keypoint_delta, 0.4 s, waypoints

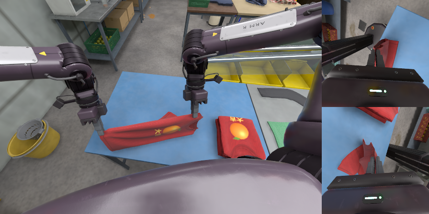R 144 455 267, 10 88 -47, 17 -48 -86, 4. L -236 456 188, 10 88 -47, -18 48 86, 3. Base. Camera 621, 0 83 56, 100 0 0

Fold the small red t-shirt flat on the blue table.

R503488489501495492500498500 L502487489501495491499499500 B500500500
